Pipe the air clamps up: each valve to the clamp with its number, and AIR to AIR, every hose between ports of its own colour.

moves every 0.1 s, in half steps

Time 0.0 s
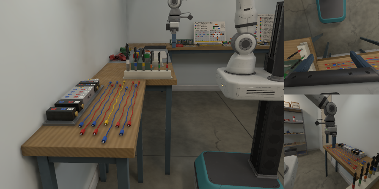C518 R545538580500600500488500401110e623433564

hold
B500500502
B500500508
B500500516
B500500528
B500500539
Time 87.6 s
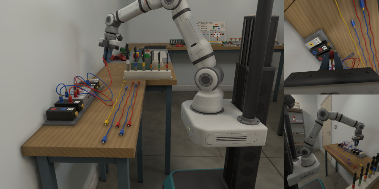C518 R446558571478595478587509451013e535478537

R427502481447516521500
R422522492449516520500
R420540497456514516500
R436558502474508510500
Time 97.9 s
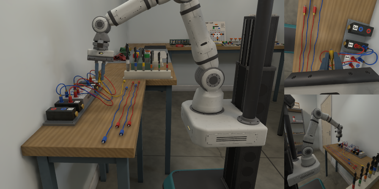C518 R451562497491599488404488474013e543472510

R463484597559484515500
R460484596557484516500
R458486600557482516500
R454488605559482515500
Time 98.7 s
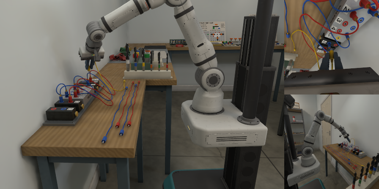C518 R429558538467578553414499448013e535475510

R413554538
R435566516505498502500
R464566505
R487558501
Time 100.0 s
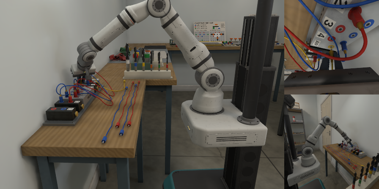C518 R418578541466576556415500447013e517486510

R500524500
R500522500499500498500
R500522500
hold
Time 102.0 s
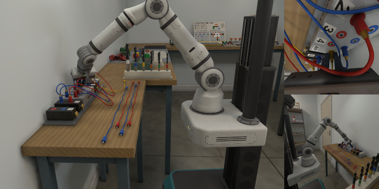C518 R417581541466577555415500447017e515487510

hold
hold
R506488490
R517464474
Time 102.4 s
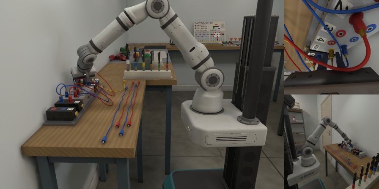C518 R418579540466576555415501447023e516487510

R530436455502498499500
R541414442502496496500
R549410452504486486500
R555418476507472471500
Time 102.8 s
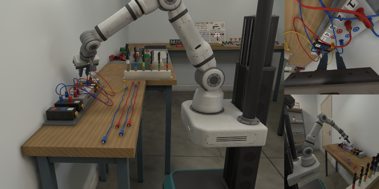C518 R427563530467577555419507442023e527479506

R557438507510464460500
R555458533512460456500
R554474550511460455500
R550484559509458456500
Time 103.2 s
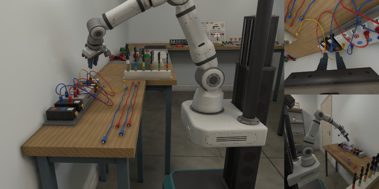C518 R438554537476582552445533424023e537474509

R543490560510458457500
R539494561510458457500
R536498560512460456500
R534500559512460456500
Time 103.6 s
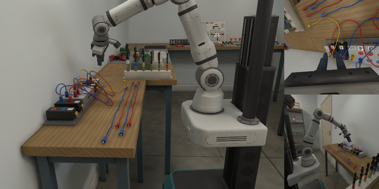C518 R446553549486584553482550415023e541473513

R534500559512458456500
R534500559512458456500
R534502559510460457500
R531504558510460457500
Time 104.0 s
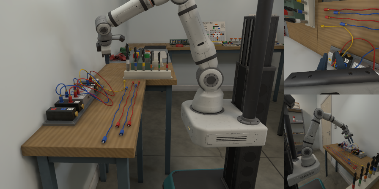C518 R453554561495583556522556420023e541473516

R531506558512458456500
R531506558512458456500
R533508557510458457500
R532512560510460457500
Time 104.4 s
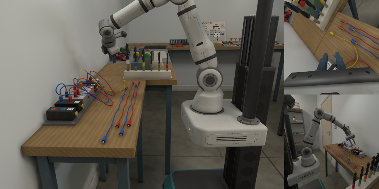C518 R459555573502579562561548437023e541473519

R532514560511458459500
R532518560513458458500
R532524560512458456500
R530534561510460457500
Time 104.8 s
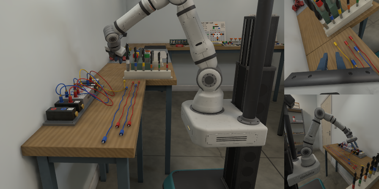C518 R465560585506572569588529462023e540473522

R526546559510460457500
R522558552511460459500
R515574542511464462500
R507586533507472471500
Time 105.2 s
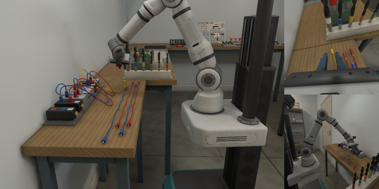C518 R469573596506565575599504489023e535476526

R505582525504482482500
R503568517
R500542509502498499500
R502520503
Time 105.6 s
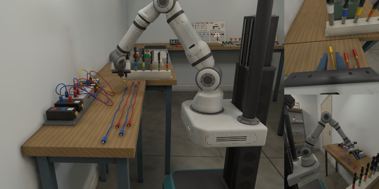C518 R469585599505564577600499494023e527481531

hold
hold
hold
R498518529500492500500
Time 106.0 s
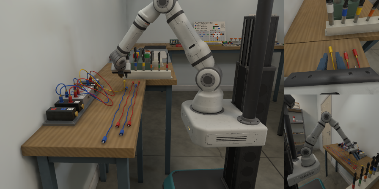C518 R470585599505564577600499494023e527481531

R497538555498484501500
R497552559
R498546540500494500500
R500534521
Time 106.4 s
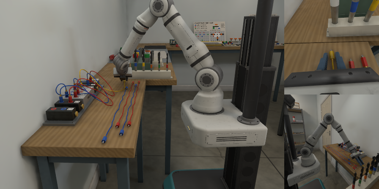C518 R469595609499564577600499502023e523486538

R500522509
R501510502
hold
hold
R500502500500500500477
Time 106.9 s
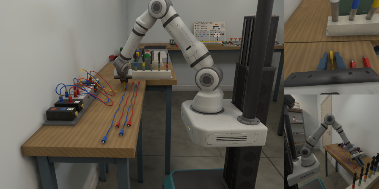C518 R469596610499564577600500502023e522487539

hold
hold
hold
hold
hold
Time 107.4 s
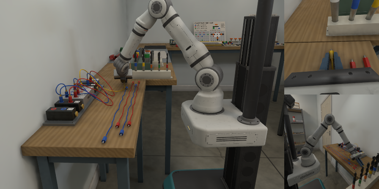C518 R469596610499564577600500502013e522487539

R500486496498500501500
R500456484496500500500
R500424475486506503500
R499406470466514510500
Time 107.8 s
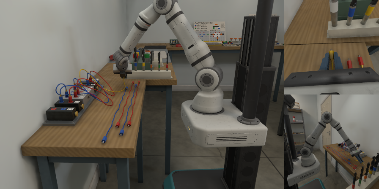C518 R469586606500569572600501499013e527483536

R494406469450518517500
R486412467445520520500
R475426464445520520500
R462438462444518518500
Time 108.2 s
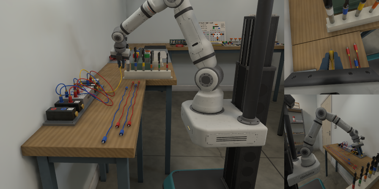C518 R466570599497591542598511483013e539476533

R453448462443518521500
R448458461443520521500
R443466461442520519500
R440472463444518518500
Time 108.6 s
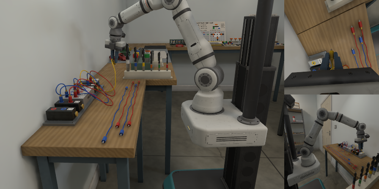C518 R455561591487599504593514465013e537478538

R436478465444518518500
R434482464442520519500
R426488464442520519500
R421494467442520519500
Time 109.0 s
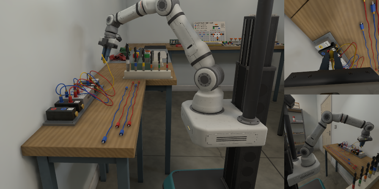C518 R440557583472591469585509449013e530484546

R412510474447518516500
R405530487453516515500
R415550496466512510500
R436566500482508505500
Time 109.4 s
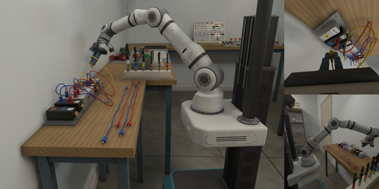C518 R423563581461576448580500440013e519497556

R463566500
R484558500
R496538500500500500500
hold
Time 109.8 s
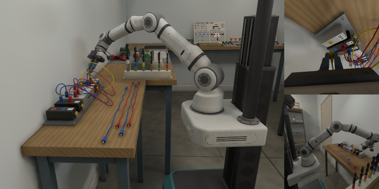C518 R419573581460575448579500439013e514504558

R502504499
hold
hold
hold
R500514500
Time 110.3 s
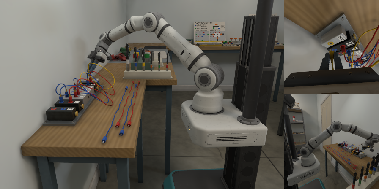C518 R419573581460575448579499439013e514504558

R500526500
R498530501
R500526500
R500528500503500498500
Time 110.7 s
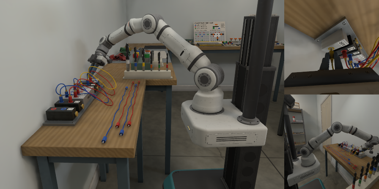C518 R419579581460575448579500439013e513506559

R500534500505500497500
R499544498508500493500
R499552498509500492500
R499552498
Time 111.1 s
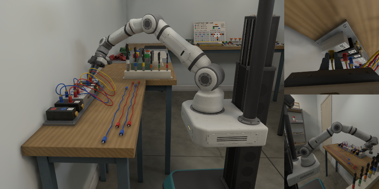C518 R419581581460577451579502439013e512506559

R499542498
R500528500499500494500
R500512500496500498500
R500502500497500499500
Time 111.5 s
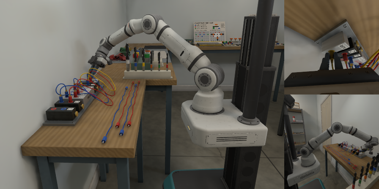C518 R419581581460576449579501439013e513506559

R500496500499500498500
hold
R502496499498500501500
hold
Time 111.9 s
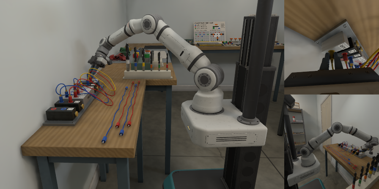C518 R419581581460576448579500439013e513506559

hold
R500496500500498500510
hold
hold
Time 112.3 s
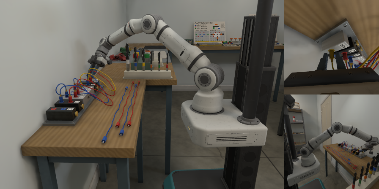C518 R419580581460576448579500439023e513506559

hold
R504496502
R514476517
R528450533
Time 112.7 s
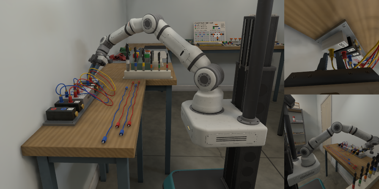C518 R421577583460576448579500439023e513505560

R542424550508498498500
R554410554517496493500
R567410540534490487500
R577420518546486483500
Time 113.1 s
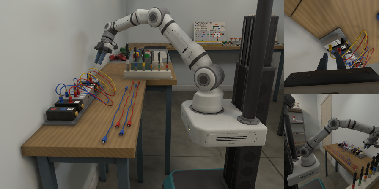C518 R433561592467585460582505443023e521498559

R581440484553484479500
R580464459554484478500
R575482441556482477500
R569490435556482477500
